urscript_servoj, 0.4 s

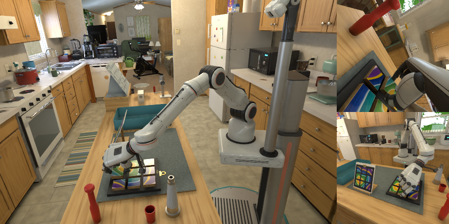R joints -46 42 80 -78 56 47, 678 402 56, 21 -44 -87, 96 28 10, 32, tips 22 31 177, 22 103 178, 9 64 89, -15 60 79, -31 59 72. Torso joints 502. Base. Camera 264 1161 694, 18 -91 -38, -98 -18 -5
servoj([-0.8074, 0.7351, 1.3982, -1.3686, 0.9858, 0.8286])
rq_move(196)
set_thumb([0.022, 0.031, 0.177])
set_index([0.022, 0.103, 0.178])
set_middle([0.009, 0.064, 0.089])
set_ring([-0.015, 0.060, 0.079])
set_little([-0.031, 0.059, 0.072])
set_torso([0.502])
set_base([0.000, 0.000, 0.0000])

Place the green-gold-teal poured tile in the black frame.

servoj([-0.8082, 0.7378, 1.4066, -1.3754, 0.9801, 0.8434])
rq_move(224)
set_thumb([0.022, 0.041, 0.175])
set_index([0.023, 0.093, 0.177])
set_ring([-0.015, 0.060, 0.080])
set_base([0.000, 0.000, -0.0001])
